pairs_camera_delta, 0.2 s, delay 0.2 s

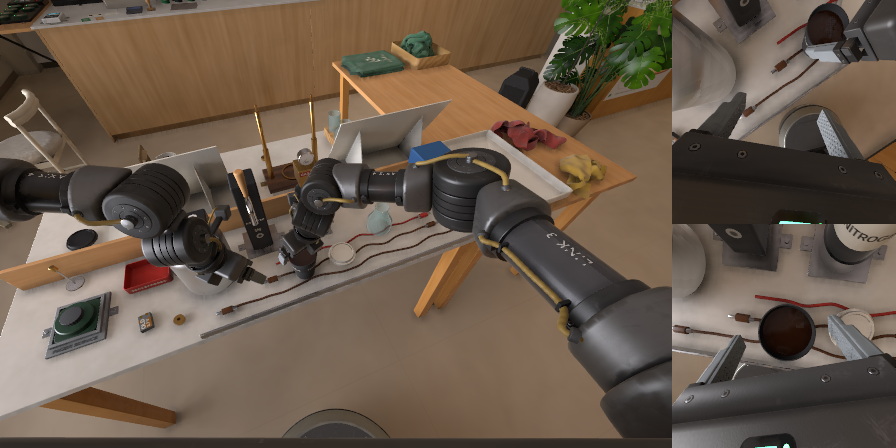R -93 64 747, -24 40 89, 73 -52 43, 105. L -209 103 620, 15 36 92, 91 32 -28, 91. Base. Head 0 50. Camera 734, 0 -64 -77

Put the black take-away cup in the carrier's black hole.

R: position x=-3 y=+19 z=+23 rotation rx=-0.3 ry=-0.3 rz=+0.3 grip=-5 | L: position x=+0 y=+0 z=+0 | base forward=+0 left=+0 turn_left=+0.0 | head pan=+0.2 tilt=+0.0
